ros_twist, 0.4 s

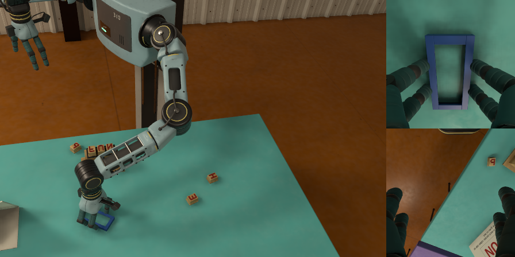R 403 -79 339, 0 0 -100, 0 100 0, 112, tips 19 -66 131, 19 66 131, -19 66 131, -19 -66 131. L 512 391 15, 0 0 -100, 93 38 0, 45, tips 19 30 130, 19 -32 131, -19 -31 131, -19 30 131. Base. Camera 840 1009 1110, -55 -45 -70, -69 71 9

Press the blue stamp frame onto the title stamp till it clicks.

right_twist: {linear: {x: 0.000, y: 0.000, z: 0.000}, angular: {x: 0.00, y: 0.00, z: 0.00}}
right_gripper: {position: 0.112}
right_thumb: {thumb_x: 0.000, thumb_y: 0.000, thumb_z: 0.000}
right_index: {index_x: 0.000, index_y: 0.000, index_z: 0.000}
right_middle: {middle_x: 0.000, middle_y: 0.000, middle_z: 0.000}
right_ring: {ring_x: 0.000, ring_y: 0.000, ring_z: 0.000}
left_twist: {linear: {x: -0.006, y: -0.008, z: 0.053}, angular: {x: 0.00, y: 0.00, z: 0.09}}
left_gripper: {position: 0.030}
left_thumb: {thumb_x: 0.000, thumb_y: 0.032, thumb_z: 0.015}
left_index: {index_x: 0.000, index_y: -0.043, index_z: 0.022}
left_middle: {middle_x: 0.000, middle_y: -0.042, middle_z: 0.022}
left_ring: {ring_x: 0.000, ring_y: 0.046, ring_z: 0.024}
cmd_vel: {linear: {x: 0.000, y: 0.000}, angular: {z: 0.000}}
